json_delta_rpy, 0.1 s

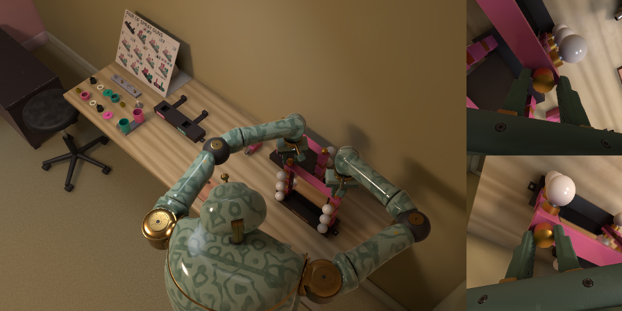R 475 -227 267, 0 0 -100, -30 95 0, 24. L 561 -25 264, 0 0 -100, -39 92 0, 33. Base. Camera -410 -199 1641, 54 23 -81, 34 -94 -3

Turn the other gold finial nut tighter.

{"right": {"position": {"x": -0.1, "y": -0.7, "z": -0.1}, "rotation": {"roll": 0.0, "pitch": 0.0, "yaw": -11.2}, "grip": 0.00}, "left": {"position": {"x": -0.6, "y": 0.2, "z": 0.1}, "rotation": {"roll": 0.0, "pitch": 0.0, "yaw": 12.0}}}
